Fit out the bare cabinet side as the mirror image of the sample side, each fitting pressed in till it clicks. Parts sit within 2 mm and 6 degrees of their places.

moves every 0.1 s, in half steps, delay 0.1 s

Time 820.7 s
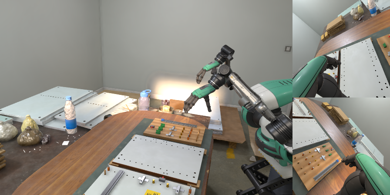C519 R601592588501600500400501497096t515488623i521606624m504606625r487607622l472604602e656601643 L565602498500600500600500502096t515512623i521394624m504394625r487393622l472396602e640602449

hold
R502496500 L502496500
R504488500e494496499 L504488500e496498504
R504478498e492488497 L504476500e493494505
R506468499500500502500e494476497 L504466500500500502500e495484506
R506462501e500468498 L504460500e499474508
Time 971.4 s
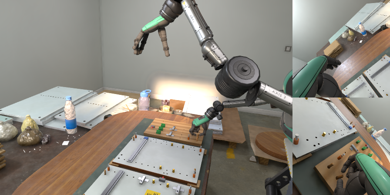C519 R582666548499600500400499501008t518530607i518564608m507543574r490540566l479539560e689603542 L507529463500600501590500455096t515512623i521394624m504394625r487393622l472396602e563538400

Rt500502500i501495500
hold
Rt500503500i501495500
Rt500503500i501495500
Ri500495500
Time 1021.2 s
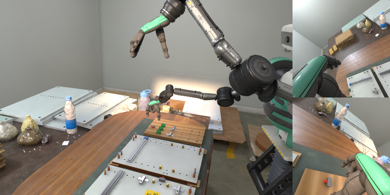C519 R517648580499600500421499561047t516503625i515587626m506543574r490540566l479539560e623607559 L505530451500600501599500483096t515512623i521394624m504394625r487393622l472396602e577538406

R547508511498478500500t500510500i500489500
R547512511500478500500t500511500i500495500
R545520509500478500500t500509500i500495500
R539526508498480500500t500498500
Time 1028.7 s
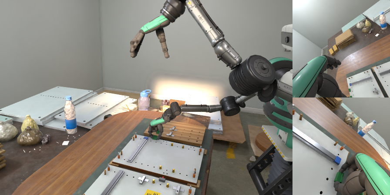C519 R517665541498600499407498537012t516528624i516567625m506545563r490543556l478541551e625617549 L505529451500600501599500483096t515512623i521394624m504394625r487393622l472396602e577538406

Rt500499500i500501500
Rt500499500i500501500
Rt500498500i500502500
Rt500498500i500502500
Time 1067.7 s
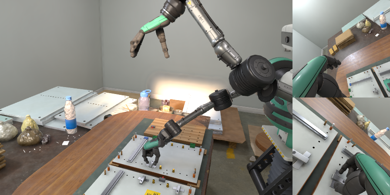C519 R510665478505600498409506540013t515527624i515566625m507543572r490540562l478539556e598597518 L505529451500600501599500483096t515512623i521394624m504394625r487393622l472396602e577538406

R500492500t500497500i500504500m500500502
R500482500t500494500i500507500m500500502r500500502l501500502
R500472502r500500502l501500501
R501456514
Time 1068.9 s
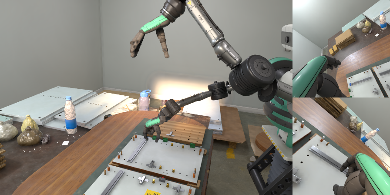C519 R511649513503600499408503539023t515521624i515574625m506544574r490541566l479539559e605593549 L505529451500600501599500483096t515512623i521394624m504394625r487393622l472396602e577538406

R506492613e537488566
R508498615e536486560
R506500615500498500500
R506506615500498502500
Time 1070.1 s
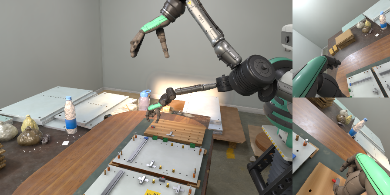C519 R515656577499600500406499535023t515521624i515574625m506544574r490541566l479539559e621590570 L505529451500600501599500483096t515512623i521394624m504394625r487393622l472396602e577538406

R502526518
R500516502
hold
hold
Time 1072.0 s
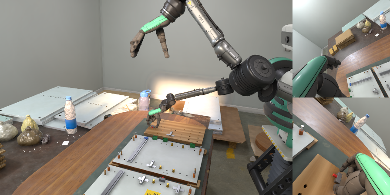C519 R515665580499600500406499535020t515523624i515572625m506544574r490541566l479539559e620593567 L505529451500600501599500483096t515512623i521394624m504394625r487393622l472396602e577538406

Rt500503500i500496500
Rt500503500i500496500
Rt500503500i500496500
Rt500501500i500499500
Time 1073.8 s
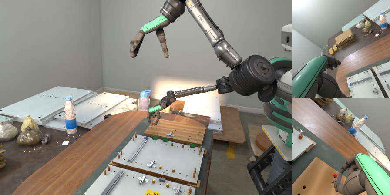C519 R515656579499600500406499535012t515528624i515566625m506544563r490541557l478541552e622590571 L505530451500600501599500483096t515512623i521394624m504394625r487393622l472396602e577538406

R508458406e505490509
R509472392500502500500e496494502
R508482386e491498493
R510486386
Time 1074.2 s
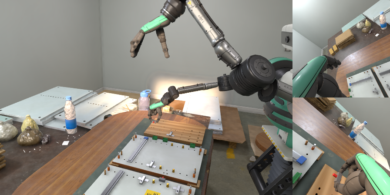C519 R517648561499600500407498536012t515528624i516566625m506545563r490542556l478542551e622589572 L505529451500600501599500483096t515512623i521394624m504394625r487393622l472396602e577538406

R510486386
R510486386
R510488386
R510492386
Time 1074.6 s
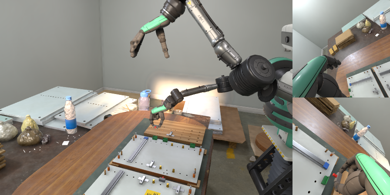C519 R519646538499600500407499536012t515528624i516566625m506545563r490542556l478542551e618591567 L505529451500600501599500483096t515512623i521394624m504394625r487393622l472396602e577538406

R510496386e466510460
R510500386e464508456
R510502386e463510450
R510506386e464516442
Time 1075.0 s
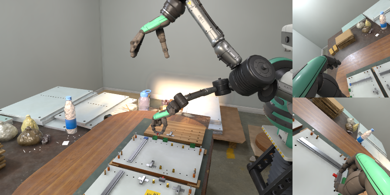C519 R521646515499600500407499536012t515528624i516566625m506545563r490542556l478542551e611593558 L505529451500600501599500483096t515512623i521394624m504394625r487393622l472396602e577538406

R510510386e466516436
R512512389e469514432
R512512387e469512428
R512514387e472514423
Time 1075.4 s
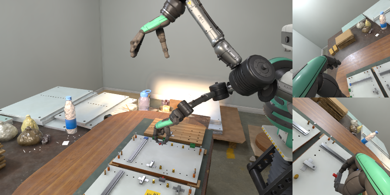C519 R523648492500600500407499536012t515528624i516566625m506545563r490542556l478542551e604596544 L505529451500600501599500483096t515512623i521394624m504394625r487393622l472396602e577538406

R510518388e476514419
R510522390e481510416
R510534409
R508550439
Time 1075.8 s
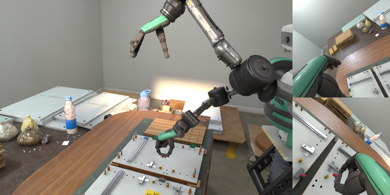C519 R525652470500600500407500536012t515528624i516566625m506545563r490542556l478542551e600599527 L505529451500600501599500483096t515512623i521394624m504394625r487393622l472396602e577538406

R505554470
R501544490
R500526500
R500512502
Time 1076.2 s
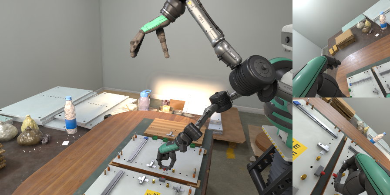C519 R526662464500600501407500536012t515528624i516566625m506545563r490542556l478542551e601602522 L505529451500600501599500483096t515512623i521394624m504394625r487393622l472396602e577538406

hold
hold
hold
R504500500498500500500
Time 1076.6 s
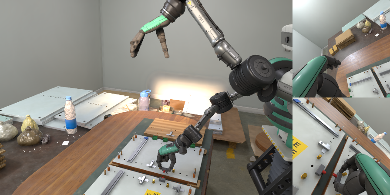C519 R526662464500600500407500536012t515528624i516566625m506545563r490542556l478542551e601602522 L505529451500600501599500483096t515512623i521394624m504394625r487393622l472396602e577538406

R506504501496498502500
R506506501
R502506500
R500506498
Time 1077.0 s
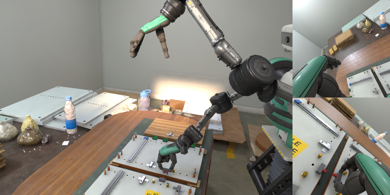C519 R527663464499600499406500535012t515528624i516566625m506545563r490542556l478542551e602603524 L505529451500600501599500483096t515512623i521394624m504394625r487393622l472396602e577538406

R500508500
R502510500
R500508500
R500504500
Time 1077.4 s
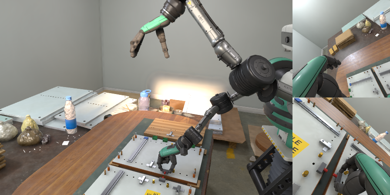C519 R527665464499600498406500535012t515528624i516566625m506545563r490542556l478542551e602604523 L505529451500600501599500483096t515512623i521394624m504394625r487393622l472396602e577538406

hold
hold
R500500500t500505499i500495499
Rt499500500i500499500
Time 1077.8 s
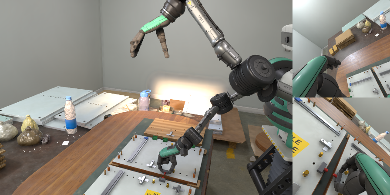C519 R527665464499600498406500535012t515528624i516566625m506545563r490542556l478542551e602604523 L505529451500600501599500483096t515512623i521394624m504394625r487393622l472396602e577538406

Rt500499500i500501500
Rt500499500i500502500
Rt500498500i500502500
Rt500497500i500503500
Rt500495500i500504500m500499504r500499502l500499503
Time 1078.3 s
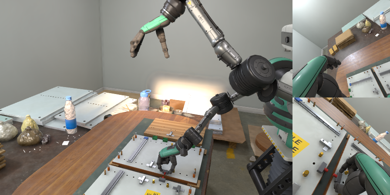C519 R527666464499600498406500535016t515526624i515569625m506545563r490542556l478542551e602604523 L505529451500600501599500483096t515512623i521394624m504394625r487393622l472396602e577538406

Rm500498507r500498506
Rm500498507l501498506
Ri500501500m500500506l500499503
R500496500m500501505r500500502l500500503
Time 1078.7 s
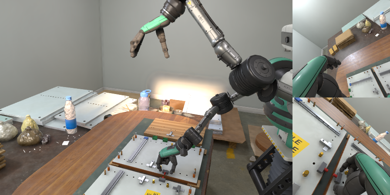C519 R527666464499600498406500535021t514521624i515573625m506542570r490540562l478540556e602604523 L505529451500600501599500483096t515512623i521394624m504394625r487393622l472396602e577538406

R500488500r500500502l500500502
R500482500
R500478500r500500502
R510482497502500500500r500500502l500500501
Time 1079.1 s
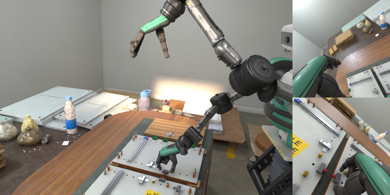C519 R527663464499600499406500535022t514521624i515573625m506543574r490540564l478540558e602603524 L505529451500600501599500483096t515512623i521394624m504394625r487393622l472396602e577538406

R525492493504502504500
R535500488505502507500e505504507
R535502488505500509500l501499501e504504504
R525502493
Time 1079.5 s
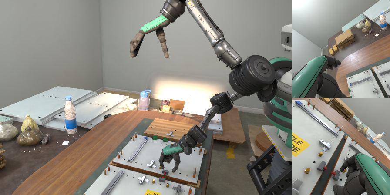C519 R531662463496600501407496536022t514521624i515573625m506544574r490540566l478540559e603603525 L505529451500600501599500483096t515512623i521394624m504394625r487393622l472396602e577538406

R514508497502500502500
R504510500
R500512500
R500512502
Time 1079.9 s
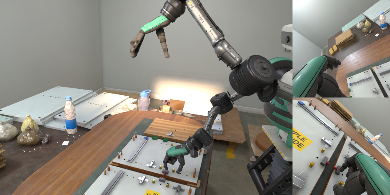C519 R534663462494600502407493536022t514521624i515573625m506544574r490540566l479539560e603604525 L505529451500600501599500483096t515512623i521394624m504394625r487393622l472396602e577538406

R504514502
R504520502
R504526502
R504530504
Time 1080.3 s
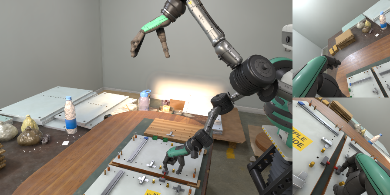C519 R534664462492600502407492536022t514521624i515573625m506544574r490540566l479539560e604605525 L505529451500600501599501483096t515512623i521394624m504394625r487393622l472396602e577538406

R504532504
R504534504i500500501
hold
hold
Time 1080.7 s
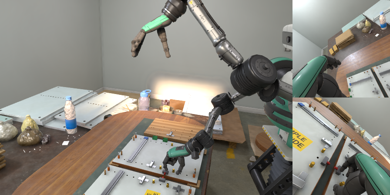C519 R534664462490599502407490536022t514521624i515573625m506544574r490540566l479539560e604605525 L506529451499600501599501483096t515512623i521394624m504394625r487393622l472396602e577538406

hold
hold
R502520504i501501502
R502508502
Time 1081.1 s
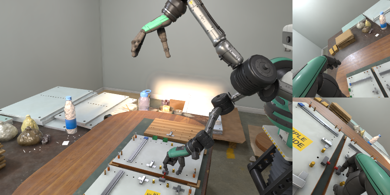C519 R534664462490599502407490536022t514521624i515573625m506544574r490540566l479539560e604605525 L506529451499600501599501483096t515512623i521394624m504394625r487393622l472396602e577538406

R500500502
R498494500
R498492500
R500488500t501502500i500493499
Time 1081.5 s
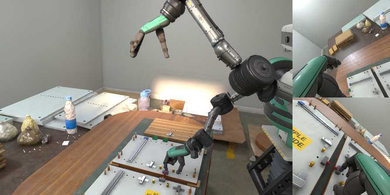C519 R534663462493600502407493536023t514521624i516574627m506544574r490540566l479539560e603605525 L504530451500600501599500483096t515512623i521394624m504394625r487393622l472396602e577538406

R502482500t500504500
R502472504
R502462522t500504500e493484527
R503456545500500498500t500500501e497480548
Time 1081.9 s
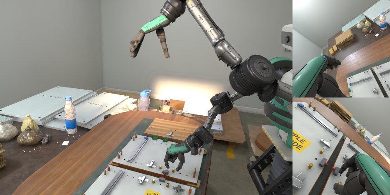C519 R534658464494600502407493536015t515525624i516567626m506544574r490540566l479539560e603603527 L505529451500600501599500483096t515512623i521394624m504394625r487393622l472396602e577538406

R504460575t500503500i500494499l500500499e508482573
R508470597t500501500i499499500l500501500e521486589
R510480612498500498500t500502500l500500501e530486596
R510482614l500500501e538484595
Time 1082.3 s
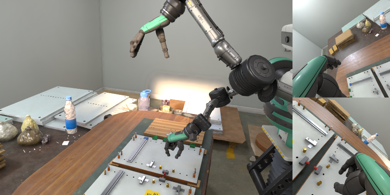C519 R536651481495600502407494536013t515527624i515565625m506544574r490540566l479539560e606600544 L505530451500600501599500483096t515512623i521394624m504394625r487393622l472396602e577538406

R508484615i500501500e543482589
R510488614500500496500e548480583
R510494614e550478578
R510496614e555476572
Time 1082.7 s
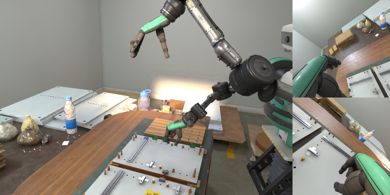C519 R538649504496600502407496536012t515527625i515566625m506544574r490540566l479539560e616596562 L505529451500600501599500483096t515512623i521394624m504394625r487393622l472396602e577538406

R510502616500500498500e557476566
R510508614e558476560
R510514614498500498500
R510516614
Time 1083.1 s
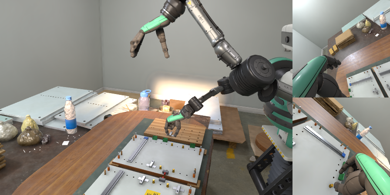C519 R540650527497600501407497535012t515527625i515566625m506544574r490540566l479539560e628591574 L505530451500600501599500483096t515512623i521394624m504394625r487393622l472396602e577538406

R510516614500500498500
R509520609500500498500
R508526593
R508530575
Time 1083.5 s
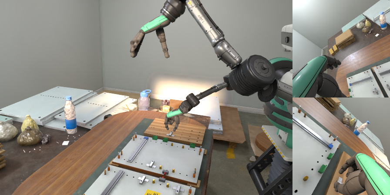C519 R541653547498600501407498535012t515527625i515566625m506544574r490540566l479539560e636588580 L505529451500600501599500483096t515512623i521394624m504394625r487393622l472396602e577538406

R505530547
R502526522500500498500
R500516504
R500506500
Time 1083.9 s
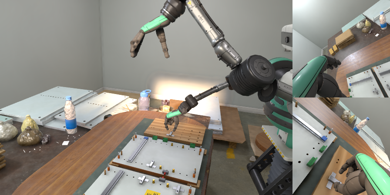C519 R542659555499600500406499535012t515527625i515566625m506544574r490540566l479539560e640588582 L505529451500600501599500483096t515512623i521394624m504394625r487393622l472396602e577538406

hold
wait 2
R502506498e496496500
R502516496
R502522496
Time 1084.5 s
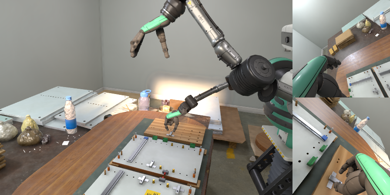C519 R542660555499600501407499535012t515527625i515566625m506544574r490540566l479539560e639588581 L505529451500600501599500483096t515512623i521394624m504394625r487393622l472396602e577538406

R502524498
R500518500
R500514500
hold
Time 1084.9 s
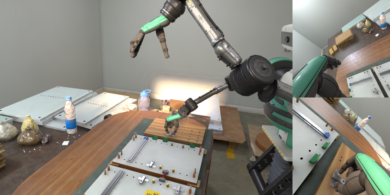C519 R542664554499600500407499536012t515527625i515566625m506544574r490540566l479539560e639589580 L505530451500600501599500483096t515512623i521394624m504394625r487393622l472396602e577538406

R500502500
hold
Rt500506500i500495500
hold
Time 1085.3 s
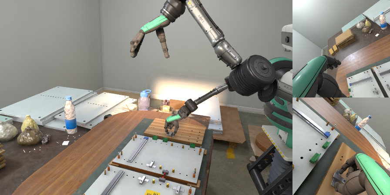C519 R542665554499600500407499536012t515527625i515566625m506544574r490540566l479539560e639590580 L505529451500600501599500483096t515512623i521394624m504394625r487393622l472396602e577538406

Rt500506500i500495500
Rt500506500i501494500
Rt500505500i501494500
Rt500506500i500499500
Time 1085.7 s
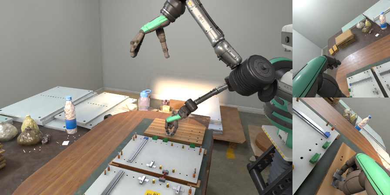C519 R542665554499600500407499536003t515534625i516560626m506544574r490540566l479539560e639590580 L505529451500600501599500483096t515512623i521394624m504394625r487393622l472396602e577538406

Rt501505498i501494498l500500499
Rt501510496i502489496m500500498r500500498l500500498
Rt502514494i503483494m500500497r500500497l501500497
Rm500500497
